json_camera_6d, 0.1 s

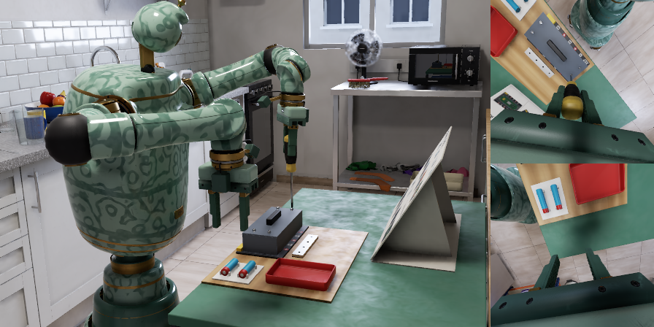R -30 120 1156, 4 97 24, 92 6 -38, 50. L 119 -36 1538, -3 98 21, -23 -21 95, 29. Base. Camera 568, -3 -97 -24
{"right": {"position": [-0.030, 0.120, 1.156], "rotation": [0.384, -0.239, 0.892, 0.923, 0.061, -0.380], "gripper": 0.050}, "left": {"position": [0.119, -0.036, 1.538], "rotation": [-0.973, 0.019, -0.229, -0.227, -0.212, 0.950], "gripper": 0.029}, "base": [0.000, 0.000, 0.000]}

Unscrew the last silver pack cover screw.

{"right": {"position": [-0.031, 0.120, 1.156], "rotation": [0.384, -0.239, 0.892, 0.923, 0.061, -0.380], "gripper": 0.050}, "left": {"position": [0.119, -0.032, 1.538], "rotation": [-0.941, 0.035, -0.336, -0.336, -0.202, 0.920], "gripper": 0.019}, "base": [0.000, 0.000, 0.000]}
